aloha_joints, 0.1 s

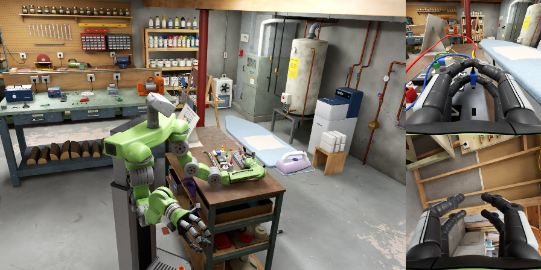R joints 41 -7 96 55 39 -72 22, 579 -536 392, 90 -41 -11, 0 -24 97, 30, tips 18 -23 147, 18 23 147, -18 23 147, -18 -23 147. L joints 33 25 26 49 53 115 -50, 373 690 103, -61 79 -3, 80 60 -5, 0, tips 19 3 146, 18 -6 146, -18 -10 146, -18 11 146. Torso joints 583. Base. Camera 871 -1230 1091, -37 84 -39, 91 42 4
[0.584, 0.437, 0.447, 0.848, 0.920, 2.014, -0.872, 0.00, 0.019, 0.003, 0.146, 0.018, -0.006, 0.146, -0.018, -0.010, 0.146, -0.018, 0.011, 0.146, 0.717, -0.122, 1.675, 0.956, 0.675, -1.259, 0.380, 0.24, 0.018, -0.023, 0.147, 0.018, 0.023, 0.147, -0.018, 0.023, 0.147, -0.018, -0.023, 0.147, 0.583, 0.000, 0.000, 0.000]

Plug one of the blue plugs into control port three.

[0.583, 0.450, 0.434, 0.831, 0.912, 2.028, -0.864, 0.00, 0.019, -0.027, 0.125, 0.018, 0.036, 0.114, -0.018, 0.031, 0.116, -0.018, -0.030, 0.116, 0.716, -0.122, 1.674, 0.956, 0.675, -1.259, 0.380, 0.24, 0.018, -0.023, 0.147, 0.018, 0.023, 0.147, -0.018, 0.023, 0.147, -0.018, -0.023, 0.147, 0.583, 0.000, 0.000, 0.000]
